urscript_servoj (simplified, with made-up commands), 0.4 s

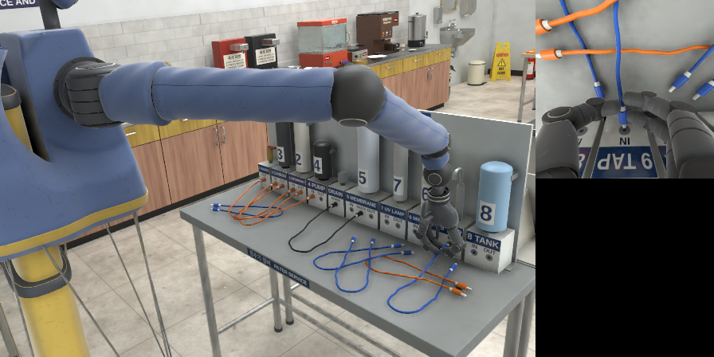R joints 90 53 -120 73 -54 6 24, 862 -600 40, 13 1 -99, 1 100 1, 4, tips 0 -17 159, 15 6 160, -15 14 161. Torso joints 861. Camera -224 -1323 788, 52 77 -36, 81 -59 -8
servoj([1.5757, 0.9236, -2.1029, 1.2671, -0.9344, 0.1023, 0.4111])
rq_move(248)
set_thumb([0.000, -0.017, 0.159])
set_index([0.015, 0.006, 0.160])
set_middle([-0.015, 0.014, 0.161])
set_torso([0.861])

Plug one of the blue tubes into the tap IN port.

servoj([1.5609, 0.9546, -2.0797, 1.3116, -0.8795, 0.0386, 0.4602])
rq_move(255)
set_thumb([0.000, -0.013, 0.157])
set_index([0.015, 0.002, 0.158])
set_middle([-0.015, 0.010, 0.158])
